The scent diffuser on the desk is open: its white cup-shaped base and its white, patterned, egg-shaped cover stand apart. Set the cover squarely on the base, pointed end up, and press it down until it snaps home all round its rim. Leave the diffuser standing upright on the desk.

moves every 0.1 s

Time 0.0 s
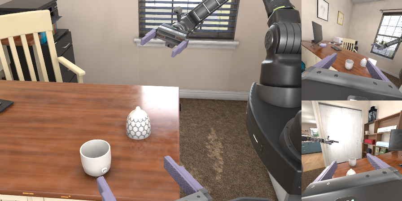C530 R505588496454507411412481544110e603533547 L493588345454507589589503545110e604565308

R501499500 L501499500
R500501498501501499500
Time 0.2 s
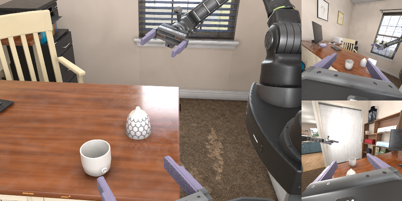C530 R505588496454507411412481544110e603533547 L493588345454507589589503545110e604565308

R499504494502502497500
R496508487504505495500
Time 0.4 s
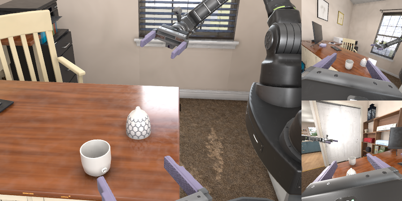C530 R504590494452511413413482545110e603532546 L493588345454507589589503545110e604565308

R493513480506507492500
R492517476508509489500
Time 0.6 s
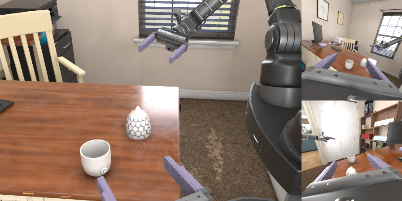C530 R502593489448518416414486550110e602528543 L493588345454507589589503545110e604565308

R492518475509510488500
R492519475509510488500
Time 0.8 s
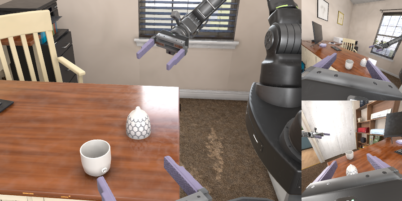C530 R500597483444529422417490555110e602523539 L493588345454507589589503545110e604565308

R492520475509510488500
R492521476509510488500
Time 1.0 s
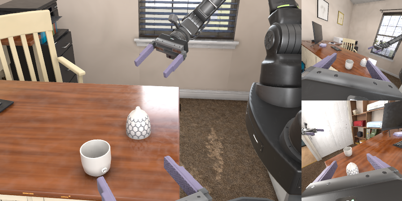C530 R498602477442539429421494561110e600519535 L493588345454507589589503545110e604565308

R493522477509510488500
R493523479509510488500
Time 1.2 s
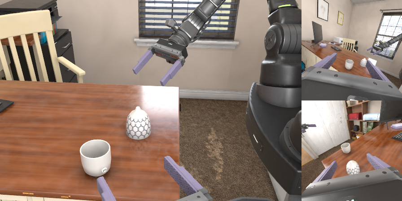C530 R497606473441546434424496565110e598518532 L493588345454507589589503545110e604565308

R493524480509510488500
R494525481509510488500
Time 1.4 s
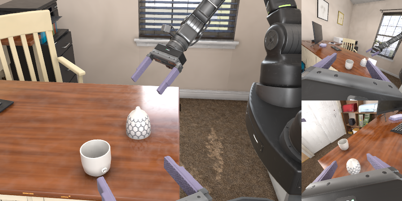C530 R495613468441558444430499572110e595518532 L493588345454507589589503545110e604565308

R494526483509510488500
R494526488508510489500
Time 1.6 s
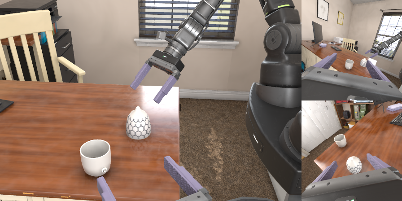C530 R493619464443567452436500577110e589519531 L493588345454507589589503545110e604565308

R495525492507509491500
R498520495506506493500
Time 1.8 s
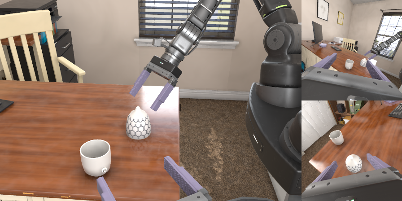C530 R492623462444571458440500580110e583522532 L493588345454507589589503545110e604565308

R500513498504504495500
R500506500502502497500
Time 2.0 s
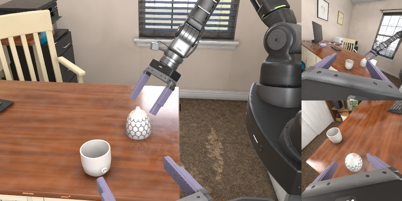C530 R492626462446575462442500582110e580523531 L493588345454507589589503545110e604565308

R501502501501501499500
hold
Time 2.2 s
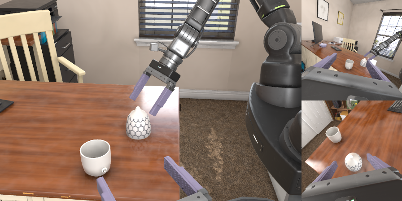C530 R492627462447576463443500582110e579523531 L493588345454507589589503545110e604565308

hold
hold
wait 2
